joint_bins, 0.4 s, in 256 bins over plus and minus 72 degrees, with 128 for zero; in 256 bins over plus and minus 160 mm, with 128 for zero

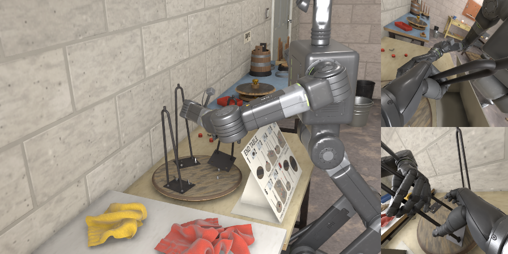R joints -34 21 2 129 65 -27 15, 312 -144 167, 31 83 -47, 95 -25 19, 92, tips 15 -7 124, 21 101 125, 4 100 125, -12 101 122, -28 100 105. L joints 71 8 -90 74 136 -83 -23, 263 -77 242, -82 23 -53, 24 97 4, 0, tips 13 -43 121, 21 -46 124, 4 -45 125, -12 -56 120, -26 -88 109. Torso joints 331. Base. Camera 381 1360 818, 5 -93 -37, -100 -4 -4

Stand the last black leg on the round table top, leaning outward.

132 121 122 124 120 128 128 180 128 139 128 128 117 128 128 117 128 128 119 128 128 117 132 128 128 128 128 128 128 128 0 128 128 128 128 128 128 128 128 128 128 128 128 128 128 128 128 128 128 128
